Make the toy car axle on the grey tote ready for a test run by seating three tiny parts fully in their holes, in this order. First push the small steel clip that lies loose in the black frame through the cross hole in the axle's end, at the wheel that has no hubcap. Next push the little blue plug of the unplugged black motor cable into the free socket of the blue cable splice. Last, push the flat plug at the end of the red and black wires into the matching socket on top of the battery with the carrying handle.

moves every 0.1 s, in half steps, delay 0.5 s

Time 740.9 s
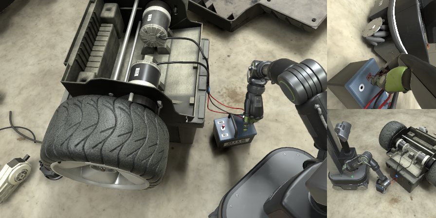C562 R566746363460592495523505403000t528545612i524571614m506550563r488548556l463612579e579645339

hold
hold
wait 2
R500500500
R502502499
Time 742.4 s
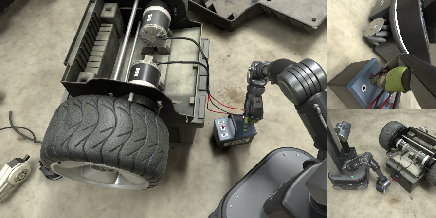C562 R566747363460592495523505403000t528545612i524571614m506550563r488548556l463612579e579646340

hold
hold
hold
hold
R500500500
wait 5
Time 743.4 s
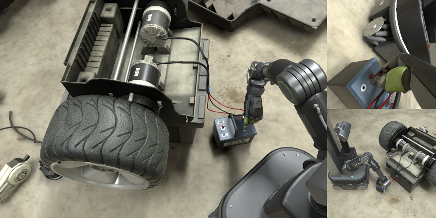C562 R566748363460592495523505403000t528545612i524571614m506550563r488548556l463612579e579646340

R502500499
hold
hold
R499500498
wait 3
R500500500
R501502502
hold
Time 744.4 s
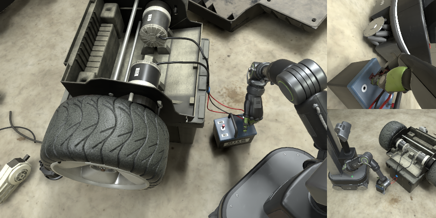C562 R566748363460592495523505403000t528545612i524571614m506550563r488548556l463612579e579646340

hold
hold
R498502501
R498504501
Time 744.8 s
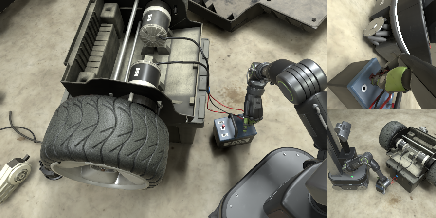C562 R566748363460592495523505403000t528545612i524571614m506550563r488548556l463612579e578646340

hold
Rt498493502l499499500
Rt497490502
Rt496489502
Rt497497500
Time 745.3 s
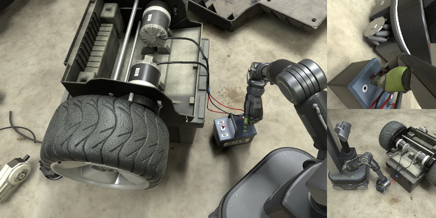C562 R566749363460592495523505403000t527545612i524572614m506550563r488548556l463612579e578647340

R499502503t499506499
Rt501506499
Rt502511498
Rt504513496
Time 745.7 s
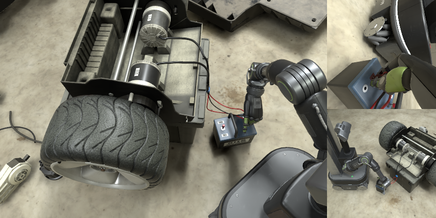C562 R566749363460592495523504403005t526537614i524567613m506550563r488548556l462610580e578647340

R501502502
R501502497t503513496
R502502495t502511496
Rt501510497
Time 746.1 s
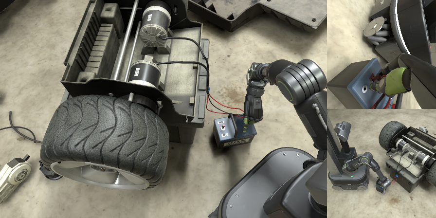C562 R566749362460592495523504403005t525536615i524565613m506550563r488548556l462611579e578647340

hold
hold
hold
hold
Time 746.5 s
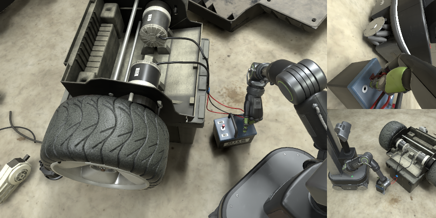C562 R566749362460592495523505403003t527539614i524566613m506550563r488548556l462611579e578646340

R502502495
hold
R502502495
hold
hold
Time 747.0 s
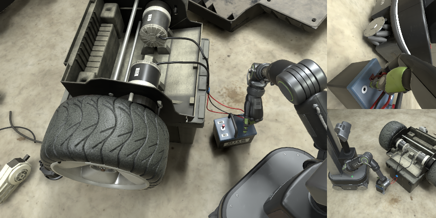C562 R566749362460592495523505403003t527539614i524566613m506550563r488548556l462611579e578646340

hold
hold
Rt499506499i499490498l500500501
R501500497t499511497i499489497
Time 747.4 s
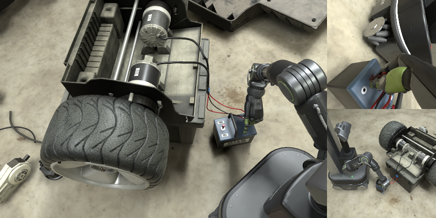C562 R566749362460592496523505403003t527538614i524566613m506550563r488548556l462611579e578646340

Rt500516495
Rt502522492
Rt503525490
Rt503525489i500488497l500500499
hold
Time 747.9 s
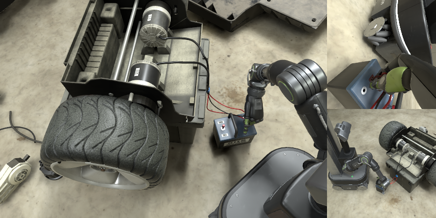C562 R566749362460592496523505403004t525537615i523565613m506550563r488548556l462611580e579646340

hold
Rt502509496i501493499
Rt503515493i502494499l500500501
Rt504519491
